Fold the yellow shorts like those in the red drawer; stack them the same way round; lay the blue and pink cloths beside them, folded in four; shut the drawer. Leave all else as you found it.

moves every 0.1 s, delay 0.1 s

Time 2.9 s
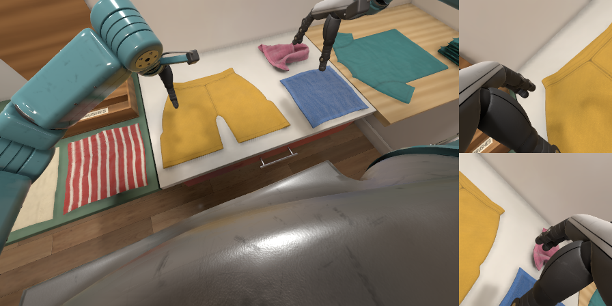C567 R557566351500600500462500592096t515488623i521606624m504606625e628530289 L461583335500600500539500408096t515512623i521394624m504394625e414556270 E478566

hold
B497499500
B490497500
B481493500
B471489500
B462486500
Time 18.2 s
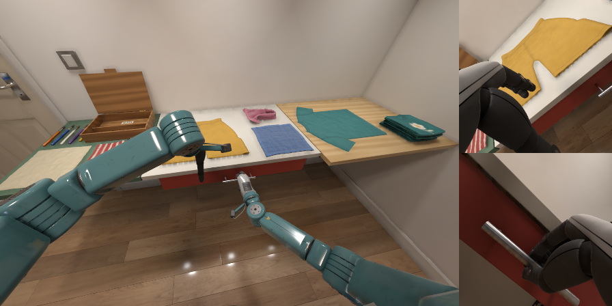C543 R515653366486571569486429570000t516544623i521557625m504555625e573611266 L479592335500600500522500402096t515512623i521394624m504394625e422565279 E488542

R503495481
R504495477
R504495475
R504495475
R504495474
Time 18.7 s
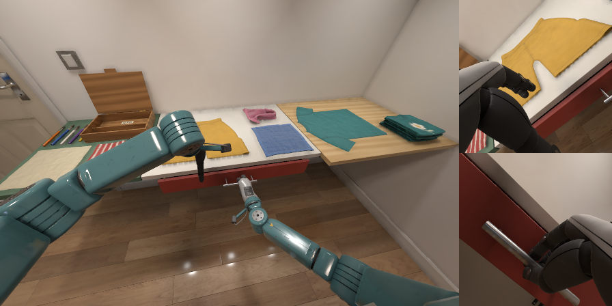C543 R516653359486571569486430570000t516544622i522557625m503556625e577612261 L479592335500600500522500402096t515512623i521394624m504394625e422565279 E488542

R504495474
R504495475
R504495475
R505495475
R505495474
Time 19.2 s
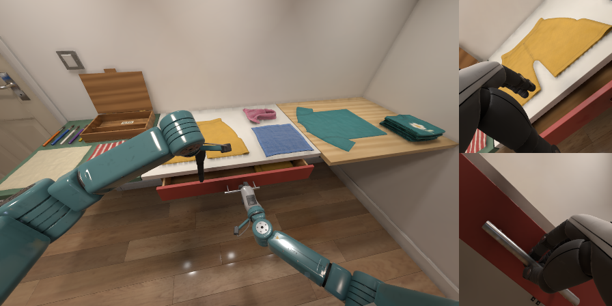C543 R518653349486571569486429570000t516544622i522557625m503556625e581614253 L479592335500600500522500402096t515512623i521394624m504394625e422565279 E488542

R504495474
R504496474
R505496474
R505496474
R505496474
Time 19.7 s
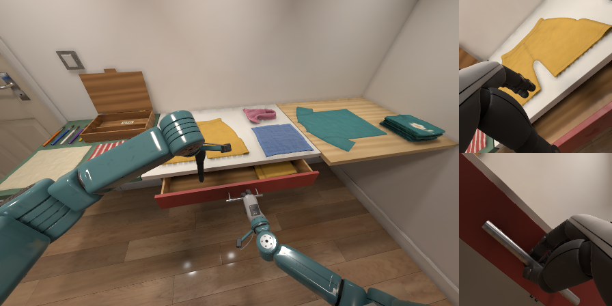C543 R520653339486571569486429569000t516544622i522557625m503556625e586614246 L479592335500600500522500402096t515512623i521394624m504394625e422565279 E488542

R504496474
R505496474
R505496474
R505496474
R505496474
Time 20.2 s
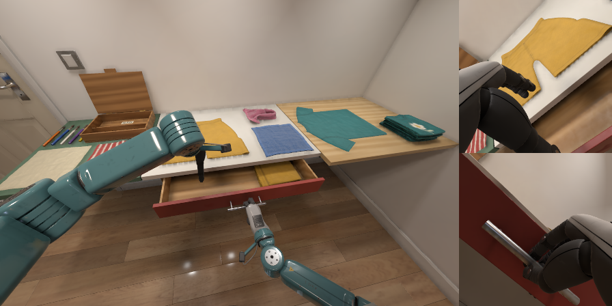C543 R522653329486571569486429569000t516545622i522557625m503556625e590613239 L479592335500600500522500402096t515512623i521394624m504394625e422565279 E488542

R505496474
R505496474
R505496474
R505496474
R505496474
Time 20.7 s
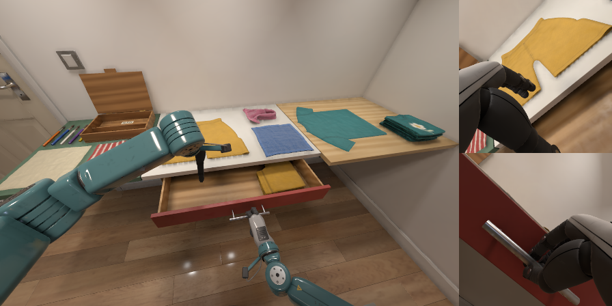C543 R524653319486571569486429569000t516545622i522557625m503556625e594611233 L479592335500600500522500402096t515512623i521394624m504394625e422565279 E488542

R505496475
R504496477
R504496479
R503496482
R503496486
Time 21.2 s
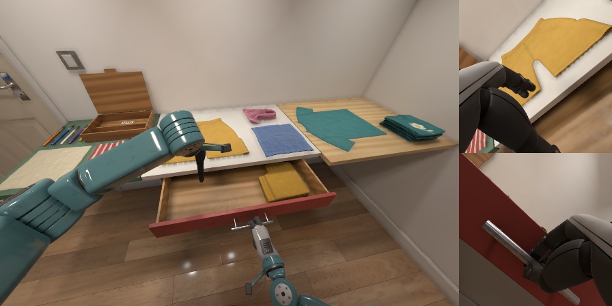C543 R526653310486571569486429569000t516545622i522557625m503556625e596609227 L479592335500600500522500402096t515512623i521394624m504394625e422565279 E488542

R502496490
hold
hold
hold
R502496492
R502496490
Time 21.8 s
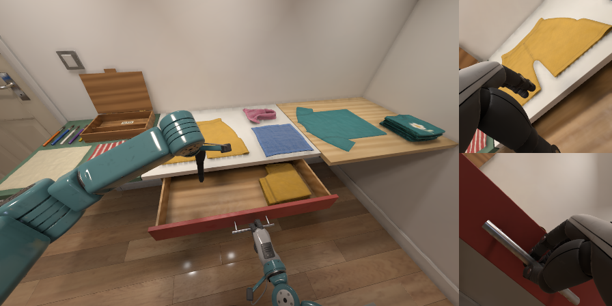C543 R527653308486571569486429569000t516545622i522557625m503556625e597609226 L479592335500600500522500402096t515512623i521394624m504394625e422565279 E488542

R502496488
R502496487
R503496487
R503496487
R502496488
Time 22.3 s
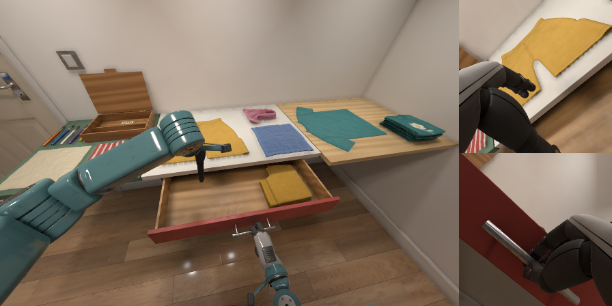C543 R527653305486571569486429569000t516545622i522557625m503556625e598608225 L479592335500600500522500402096t515512623i521394624m504394625e422565279 E488542

R502496488
R503496487
R503496487
R503496488
R502496488
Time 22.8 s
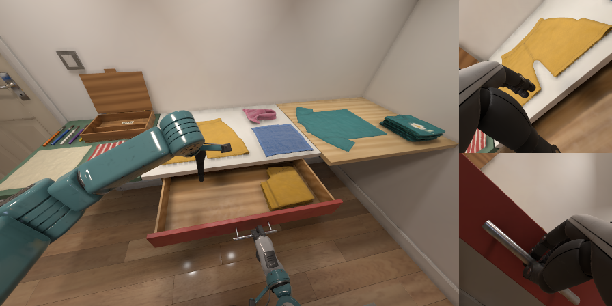C543 R528653302486571569486429569000t516545622i522557625m503556625e599607223 L479592335500600500522500402096t515512623i521394624m504394625e422565279 E488542

R502496487
R503496487
R503496487
R503496488
R502496488
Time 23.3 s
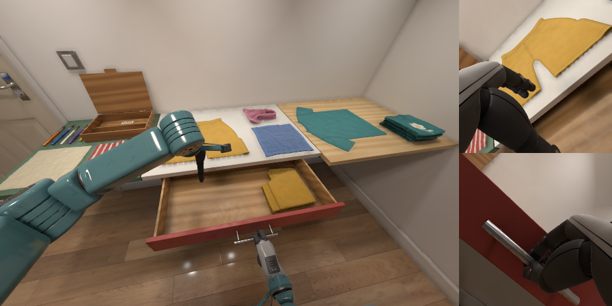C543 R528653299486571569486429569000t516545622i522557625m503556625e600606222 L479592335500600500522500402096t515512623i521394624m504394625e422565279 E488542

R502496488
R503496487
R503496487
R503497487
R503497487
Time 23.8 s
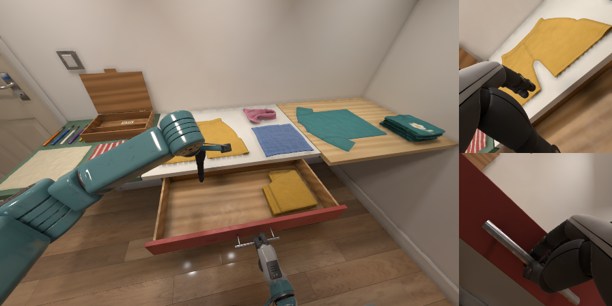C543 R529653296486571569486429569000t516545622i522557625m503556625e601606220 L479592335500600500522500402096t515512623i521394624m504394625e422565279 E488542

R503496487
R503496488
R503496488
R503496487
R503496487
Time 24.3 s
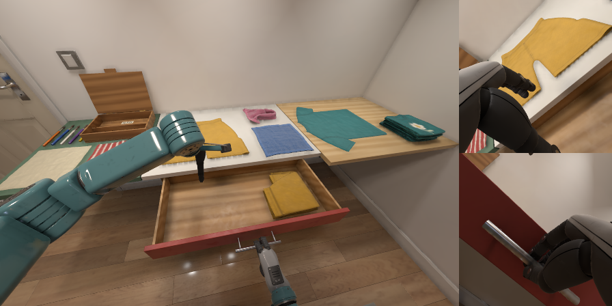C543 R530653293486571569486429569000t516545622i522557625m503556625e601605219 L479592335500600500522500402096t515512623i521394624m504394625e422565279 E488542

R503496487
R503496486
R503496484
R500499499
hold
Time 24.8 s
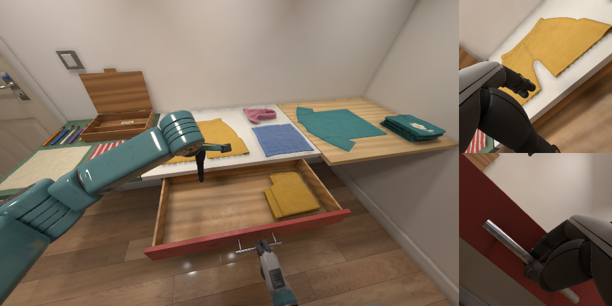C543 R530653291486571569486429569000t516547622i522559626m503557625e602604218 L479592335500600500522500402096t515512623i521394624m504394625e422565279 E488542

Rt504527484m502489495
hold
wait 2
R500496497
R500496501
R499496507
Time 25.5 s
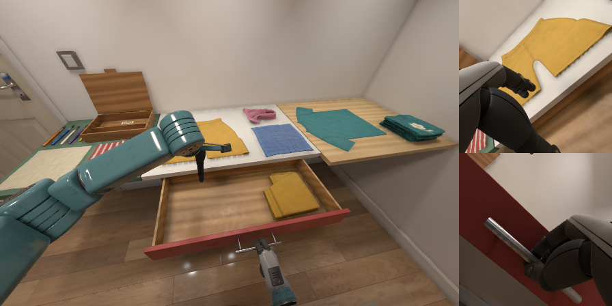C543 R530654293486571569486429570000t516548621i522556625m504553624e601605219 L479592335500600500522500402096t515512623i521394624m504394625e422565279 E488542

R497496515
R496495522t505528483m500493496
R496494527
R496493530
R495493531
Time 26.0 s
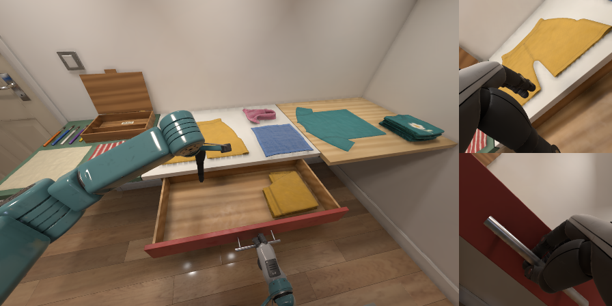C543 R528654299486571569486430570000t515546621i522552623m504548622e599607222 L479592335500600500522500402096t515512623i521394624m504394625e421565280 E488542

R501500493500500500500
hold
hold
R500499494t505525485i497477489
Ri498477489
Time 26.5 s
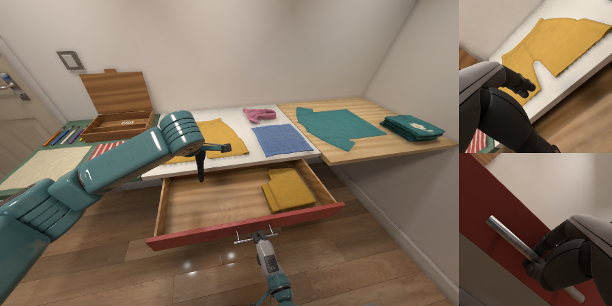C543 R528655300486571570486429569000t515550620i522555624m503549622e599607223 L479592335500600500522500402096t515512623i521394624m504394625e422565279 E488542

R500499496
R499499501i498476488
R498499508i499475488
R497498516
R496498522
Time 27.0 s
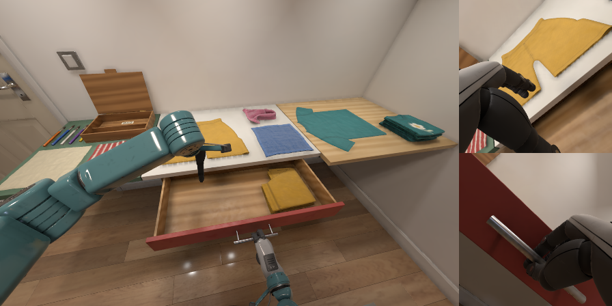C543 R527655301486571569486430570000t514550620i521554625m503549622e598608223 L479592335500600500522500402096t515512623i521394624m504394625e421565280 E488542

R496496527t506526484
R495494529
R494494531
R494494531
R495493530
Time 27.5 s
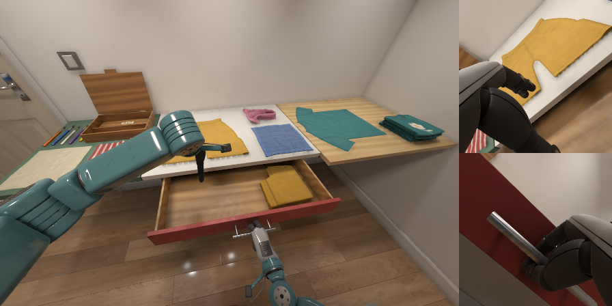C543 R525656311486571569486429569000t514549621i522552624m504546621e594610229 L479592335500600500522500402096t515512623i521394624m504394625e421565280 E488542

R495493530
R494493531
R494493531
R494493531
R494493531
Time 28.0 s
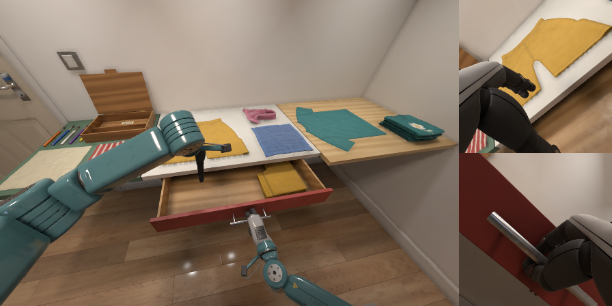C543 R523656323486571569486429569000t514549621i522552624m504546621e590613236 L479592335500600500522500402096t515512623i521394624m504394625e421565280 E488542

R494493531
R494493531
R494493531
R494493530
R494493530
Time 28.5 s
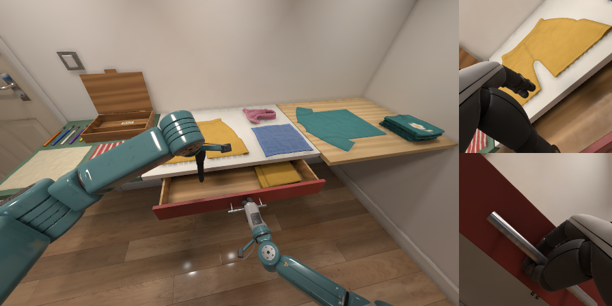C543 R521656335486571569486429569000t514549621i522552624m504546621e585614243 L479592335500600500522500402096t515512623i521394624m504394625e421565280 E488542

R494493531
R494493531
R494493531
R494492530
R494492529
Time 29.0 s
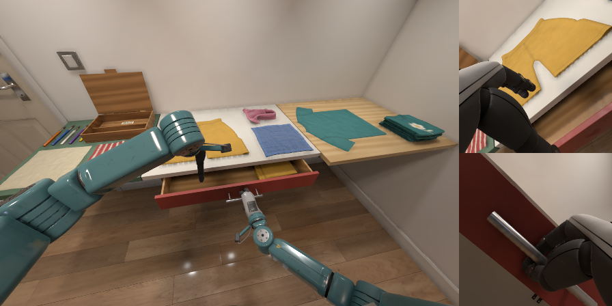C543 R518656347486571569486429569000t514549621i522552624m504546621e580614251 L479592335500600500522500402096t515512623i521394624m504394625e421565280 E488542

R494492527
R495492523
R496492519
R496492515
hold
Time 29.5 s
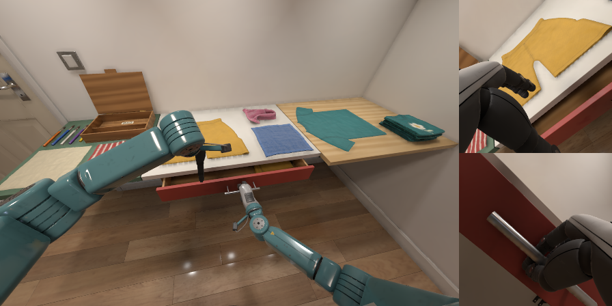C543 R517656356486571569486429569000t514549621i522552624m504546621e576614258 L479592335500600500522500402096t515512623i521394624m504394625e421565280 E488542

hold
hold
R497492510
R497492513
R496492516
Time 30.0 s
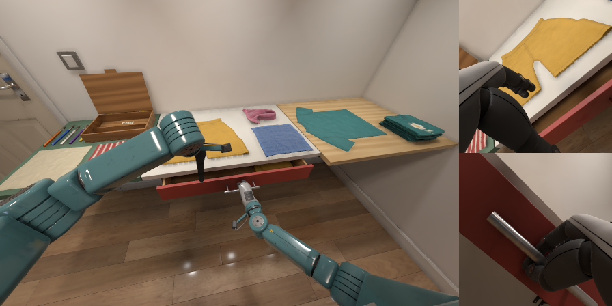C543 R516656358486571569486429569000t514549621i522552624m504546621e575614259 L479592335500600500522500402096t515512623i521394624m504394625e421565280 E488542

R496491518
R496491519
R496491517
R496491515
R496490513
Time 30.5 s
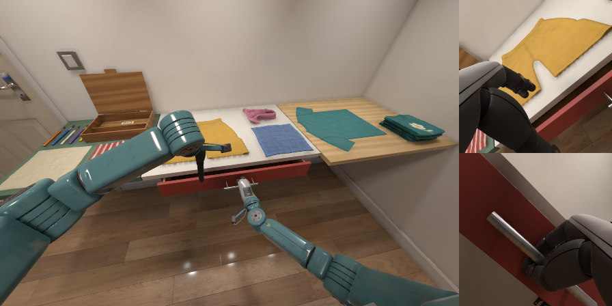C543 R516656362486571569486429569000t514549621i522552624m504546621e573613263 L479592335500600500522500402096t515512623i521394624m504394625e421565279 E488542

hold
hold
hold
R498489506m501497498
R498488505t504516492i498488494m500503501
R498487504t501493501i500505499m499514503
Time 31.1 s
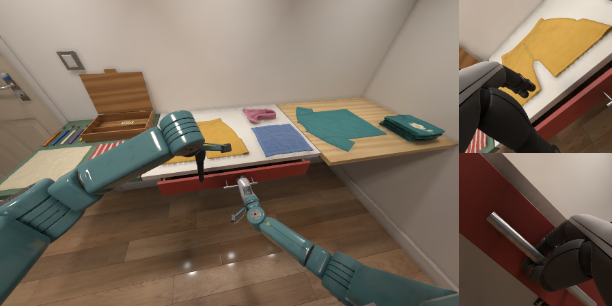C543 R515656363486571569486429569000t515548621i522552624m504546621e572612263 L479592335500600500522500402096t515512623i521394624m504394625e421565279 E488542

R498487503t500476503i501517501m499523504
R499487502t500475503i500518501m500524504
R500491502t500478501i500518502m499526506
R500494504t500491501i499516502m500527506
R500494505t500499500i500514502m501527506
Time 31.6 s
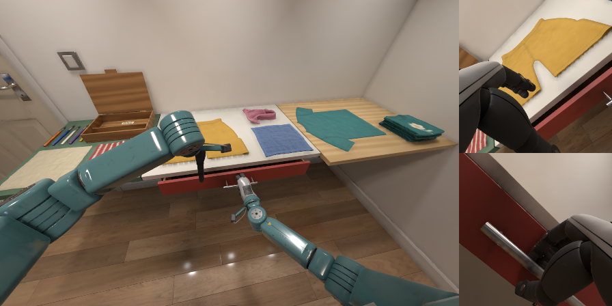C543 R515653362486571569486430569026t515521624i521565624m504558621e573613262 L479592335500600500522500402096t515512623i521394624m504394625e421565280 E488542

R500493505i500513502m501527505
R500493504m501525504
R500493504i500508501m501523503
R500493503m500521503
R500492502i500504501
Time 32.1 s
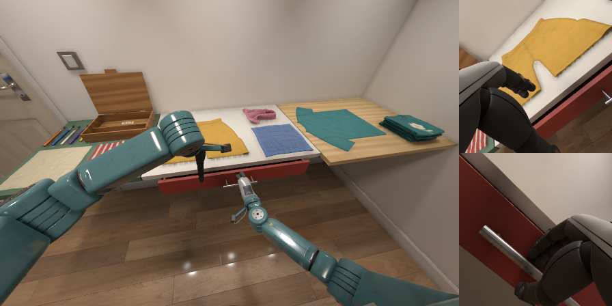C543 R516651361486571569486429569037t515522624i521576626m505572625e574613261 L479592335500600500522500402096t515512623i521394624m504394625e421565280 E488542

R501490499i500502500
R502486495i500499500m499514501
R503483489i500495499m499510501
R503482484i500494500m499503501
R504482481i500495500m500490500
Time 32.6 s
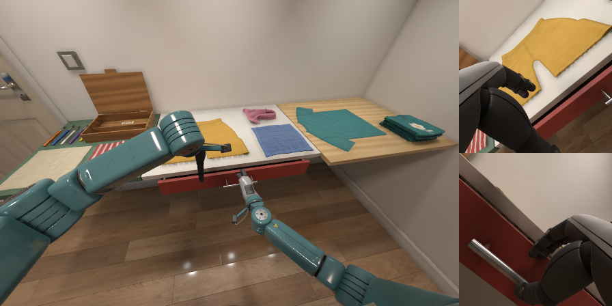C543 R516645357486571569486429569045t515522624i521575626m504588627e577614257 L479592335500600500522500402096t515512623i521394624m504394625e422565279 E488542

R503488487m500485499
R501495495m500487498
hold
Rm500497499
hold
R501494499499499500500t500499501i500501500m500501500
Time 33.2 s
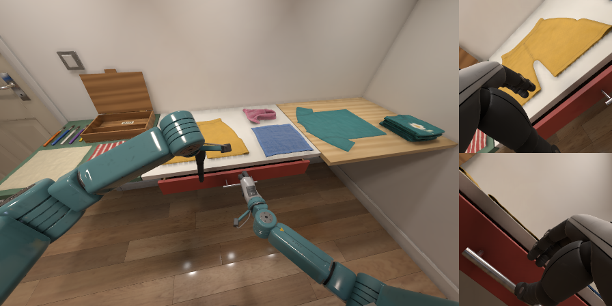C543 R517641353486571569486429569035t515522624i521572626m504572626e581614254 L479592335500600500522500402096t515512623i521394624m504394625e422565279 E488542

R503483496496498499500
R508470492492497498500t500496500i500505500m500505500e528489512
R513459489488496497500m500504500e539480521
R516455488486494496500t500496500e542473527
R518458489485493496500t500496500i500504500m500504500e539469529
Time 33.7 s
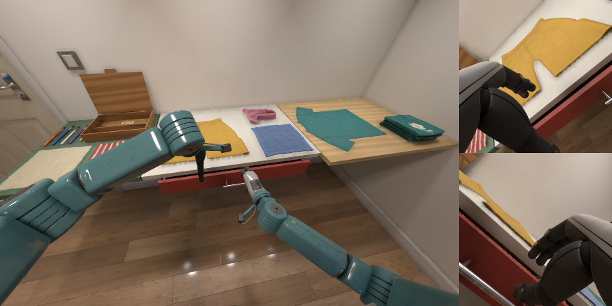C543 R521630350485578561481437576042t515519624i521576626m504576625e592609258 L479592335500600500522500402096t515512623i521394624m504394625e422565280 E488542

R521464492485493496500m500503500e536465528
R525468496486492495500
R529470498487491494500
R534471499487491494500
R539473501487491494500
